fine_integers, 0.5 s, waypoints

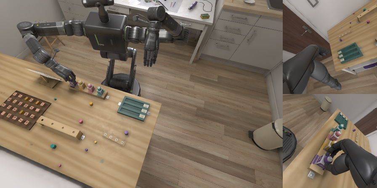R 421 -182 96, 0 -1 -100, 13 99 -1, 19, tips 14 30 124, 24 63 125, 6 64 125, -10 40 60, -21 41 54. L 349 351 336, 0 0 -100, -100 0 0, 96, tips 15 12 123, 21 -106 124, 4 -106 125, -13 -107 122, -28 -104 102. Base. Camera 973 409 901, -54 -7 -84, -17 98 2
42079,-18170,9612,1987,31352,-152,1871,1435,2960,12415,2433,6312,12496,619,6351,12504,-989,4002,6023,-2102,4063,5440,34873,35071,33592,22212,-22213,28,9600,1505,1203,12307,2109,-10566,12423,400,-10620,12530,-1253,-10691,12154,-2813,-10437,10222,0,0,0

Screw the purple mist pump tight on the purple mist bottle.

41987,-18206,9557,14400,27879,-83,418,1715,4676,11889,2234,5413,12296,589,5513,12205,-989,4102,5723,-2102,4063,5240,34840,35093,33590,22221,-22219,33,9600,1505,1203,12307,2109,-10566,12423,400,-10619,12530,-1253,-10691,12154,-2813,-10436,10222,3,23,1
